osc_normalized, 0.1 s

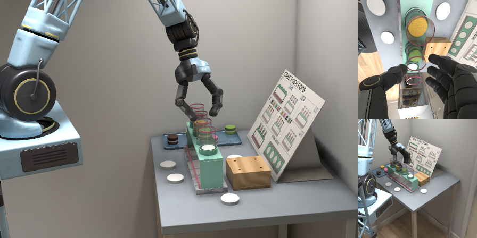R 608 103 222, 8 -37 -92, 96 -21 17, 44, tips 0 -35 176, 30 32 178, 0 33 178, -30 32 178. Base. Camera -35 -1367 761, 34 88 -33, 93 -37 -4

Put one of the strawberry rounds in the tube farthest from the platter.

[0.000, 0.000, 0.026, 0.000, 0.000, 0.000, 0.31, 0.000, 0.000, 0.000, 0.000, 0.000, 0.000, 0.000, 0.000, 0.000, 0.000, 0.000, 0.000, 0.000, 0.000, 0.000]
